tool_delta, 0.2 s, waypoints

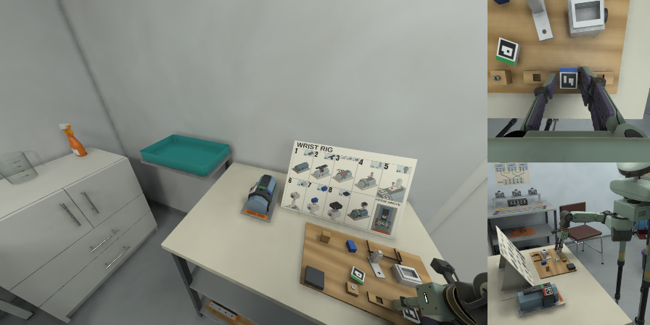R 417 519 146, 10 96 25, 93 0 -38, 41. Base. Camera 1359, 0 53 85, 100 0 0

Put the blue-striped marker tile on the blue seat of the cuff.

R500500500500500500460 B500500500
